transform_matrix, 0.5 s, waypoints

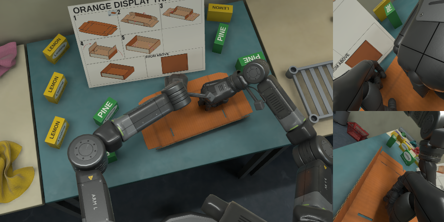R 531 -135 794, -1 19 -98, -9 98 19, 0, tips 21 44 80, 17 49 125, 6 44 75, -10 41 66, -23 39 60. L 600 -53 781, -6 1 -100, -96 26 6, 32, tips 15 -15 109, 15 -80 108, 6 -44 74, -10 -40 66, -21 -39 60. Base. Camera 104 102 1939, 36 -8 -93, -20 -98 1
right matrix: -0.996 -0.088 -0.010 0.531 -0.088 0.977 0.193 -0.135 -0.007 0.193 -0.981 0.794; gripper: 0.000; thumb: 0.021 0.044 0.080; index: 0.017 0.049 0.125; middle: 0.006 0.044 0.075; ring: -0.010 0.041 0.066; little: -0.023 0.039 0.060
left matrix: -0.259 -0.964 -0.059 0.600 -0.966 0.259 0.014 -0.053 0.002 0.060 -0.998 0.781; gripper: 0.032; thumb: 0.015 -0.015 0.109; index: 0.015 -0.080 0.108; middle: 0.006 -0.044 0.074; ring: -0.010 -0.040 0.066; little: -0.021 -0.039 0.060
base: 0.000 0.000 0.000

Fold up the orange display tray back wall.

right matrix: -0.997 -0.080 -0.008 0.533 -0.081 0.982 0.172 -0.136 -0.006 0.172 -0.985 0.773; index: 0.013 0.062 0.127; middle: 0.006 0.043 0.075
left matrix: -0.263 -0.963 -0.060 0.613 -0.965 0.263 0.015 -0.051 0.001 0.062 -0.998 0.800; thumb: 0.015 -0.014 0.109; index: 0.015 -0.079 0.109; ring: -0.011 -0.041 0.066; little: -0.021 -0.038 0.060
